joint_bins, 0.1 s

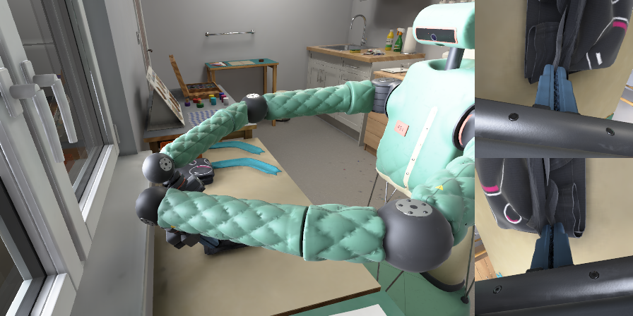R joints 88 14 -94 58 122 -104 -45, 874 18 32, -59 14 -80, 81 9 -58, 3. L joints 89 26 -94 63 119 -108 -53, 880 148 33, -58 -14 -80, -81 11 57, 3. Torso joints 445. Base. Camera 936 738 577, -20 -87 -45, -97 24 -4

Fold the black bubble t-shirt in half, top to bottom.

128 129 128 129 128 129 129 45 128 128 128 128 128 128 128 46 128 128 128 128
